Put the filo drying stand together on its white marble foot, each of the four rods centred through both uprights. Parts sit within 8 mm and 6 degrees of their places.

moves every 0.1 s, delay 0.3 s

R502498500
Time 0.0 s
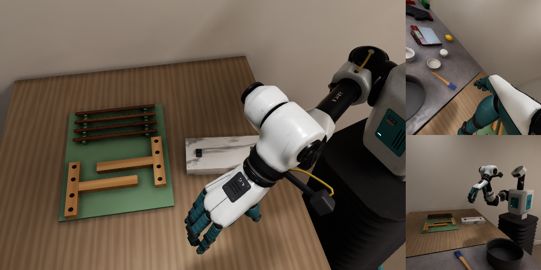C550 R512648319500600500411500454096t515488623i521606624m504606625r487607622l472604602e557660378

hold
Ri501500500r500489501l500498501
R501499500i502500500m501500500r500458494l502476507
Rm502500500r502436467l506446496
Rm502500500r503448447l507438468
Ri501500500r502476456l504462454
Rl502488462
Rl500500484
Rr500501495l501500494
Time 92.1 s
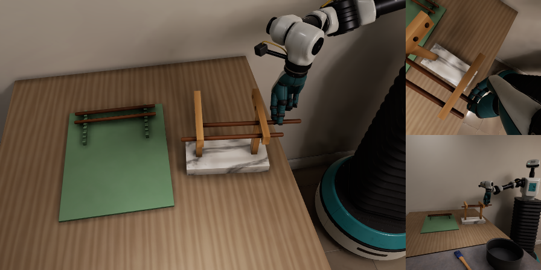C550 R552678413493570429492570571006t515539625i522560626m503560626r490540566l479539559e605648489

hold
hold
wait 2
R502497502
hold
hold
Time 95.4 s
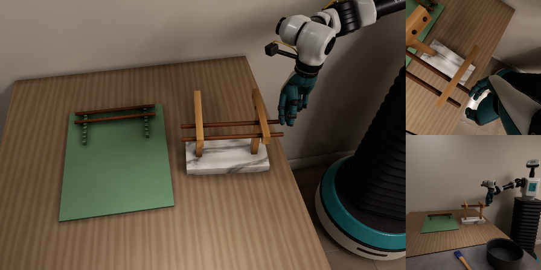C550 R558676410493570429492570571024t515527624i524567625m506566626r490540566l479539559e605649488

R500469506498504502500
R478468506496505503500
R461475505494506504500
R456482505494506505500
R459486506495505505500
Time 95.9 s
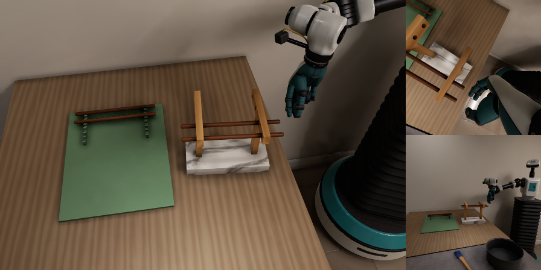C550 R560668412488569428493572569024t515527624i524567625m506566626r490540566l479539559e604646491

R469489506496504504500
R479492505497504504500
R490495503
R498497501499501501500
hold
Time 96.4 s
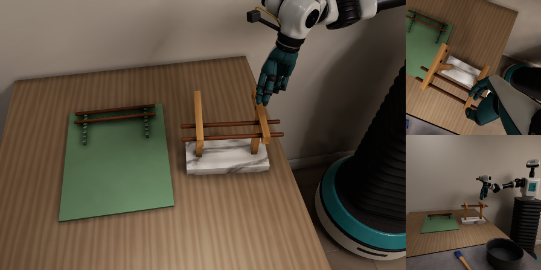C550 R539660415477561424494577563024t515527624i524567625m506566626r490540566l479539559e603641488

hold
hold
B502495501
B506487503
B510479504
B514470506
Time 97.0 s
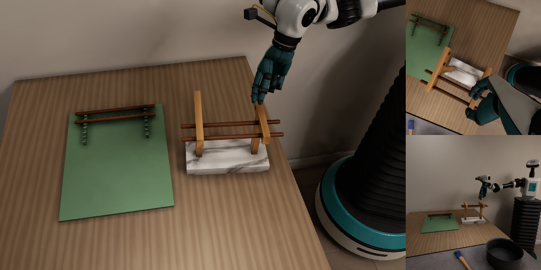C550 R537659415475559424494578562024t515527624i524567625m506566626r490540566l479539559e603640488

B518462508
B522455510
B524450510
B526445511
B528442512
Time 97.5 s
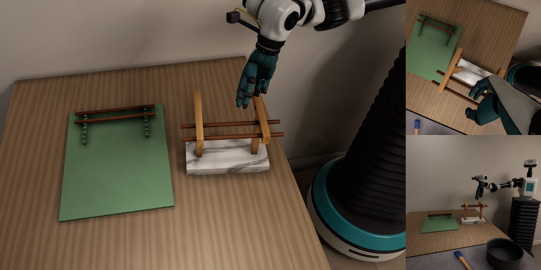C550 R524659410476559423493578562024t515527624i524567625m506566626r490540566l479539559e588640483

B529440513
B529440513
B529440513
B528442512
B526446511
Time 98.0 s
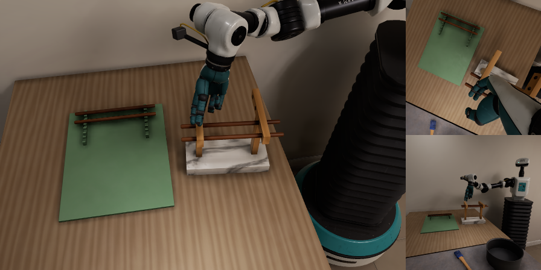C550 R494659395480559422490578562024t515527624i524567625m506566626r490540566l479539559e555640471

B524450510
B521456509
B517463508
B513472506
B510480504
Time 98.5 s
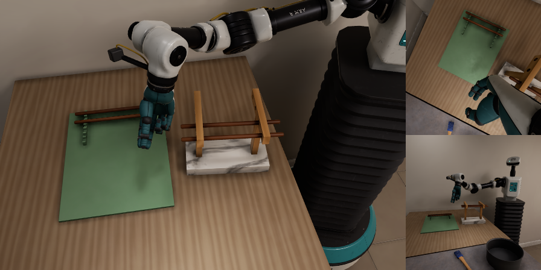C550 R464660378483560421488578562024t515527624i524567625m506566626r490540566l479539559e523640457

B506488503
hold
hold
hold
hold
